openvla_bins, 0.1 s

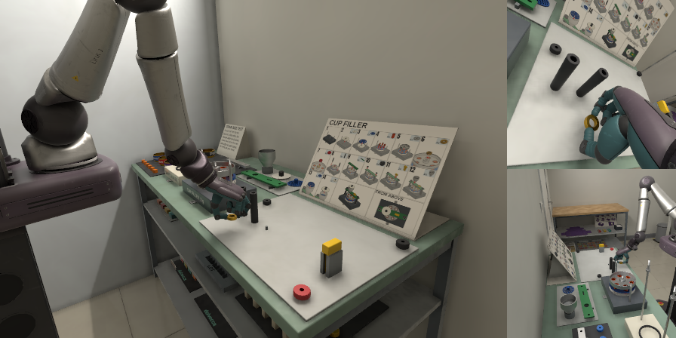R -58 140 763, 5 96 28, 98 -9 16, 11, tips 18 28 106, 18 65 108, 6 43 66, -10 41 58, -21 39 53. Base. Camera 382, -5 -96 -28

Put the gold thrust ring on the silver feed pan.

125 111 132 128 124 127 0 128 128 128 128 128 128 128 128 128 128 128 128 128 128 128 128 128 128
